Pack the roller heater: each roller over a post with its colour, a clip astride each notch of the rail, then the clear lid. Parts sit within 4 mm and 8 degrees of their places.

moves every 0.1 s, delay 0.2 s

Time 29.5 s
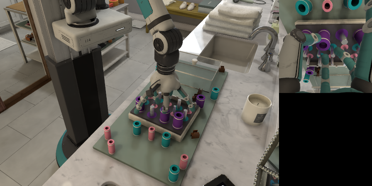C538 R521632401502600499497501600041t500472646i601467639m516523646r483523646l398467638e473500458

R451504486501505501500t500506498i503499497m496495498r504495498l498499498
R451507486500505501500t500501500i503499497m499499500r501499500l498500498
R452508487500505501500t500502499i501500499m499498499r502498499l499500499
R452510488500505501500t500506498i498501502m496495498r504495498l502501502
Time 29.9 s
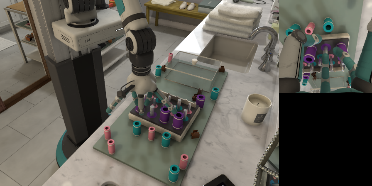C538 R500631396502600500505500600034t500475645i610464631m514520646r485521646l390464631e463496457

R453514488500505501500t500500501i501499499m500500501r501500501l499500499
R456518488500504501500t500502499i500500501m498498499r501498499l501500501
R465520491500503501500t500497502i502499498m502503502r498502502l498499498
R478520495
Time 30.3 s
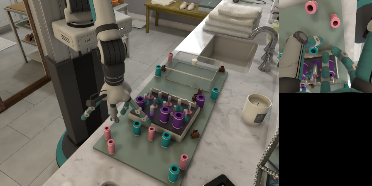C538 R479637390501600500512500599028t500478645i611464631m512517645r487518645l389464631e455496453

R489515498499501501500i501500499
R496506500l499500499
R499500501500501500500
hold
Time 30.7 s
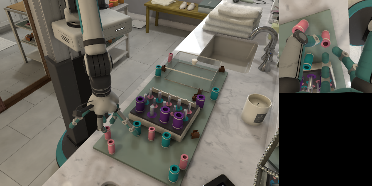C538 R471644388500600500515500599032t500476646i612464629m514519647r486519647l388463630e453500446

hold
R500507500500501500500
R500515500500503500500
R500518501500503500500
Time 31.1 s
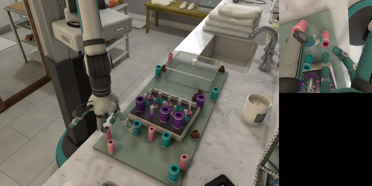C538 R471645388500600500516500599033t500476646i612464629m514520647r485520647l387463629e453500446

R500515501499502500500t500501500m499498500r501498500
R500508501t500505500m497495500r503496500
Rt500508500m495493500r505493500
R499499501500499500500t500511500m495493500r507491500
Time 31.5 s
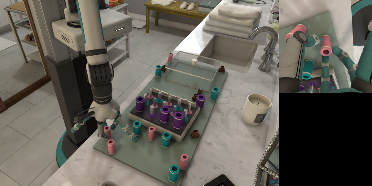C538 R471652388500600500520500598031t500476646i612464629m514519647r486519647l387463629e454504442

R499499501500498500500t500505500r504495499
R499499501500498500500t500501499m499498499r502498499
R499500501500498500500t500506495i498501502m495494495r504494495l502501502
Rt500513492i495502505m492490493r507490493l506502505
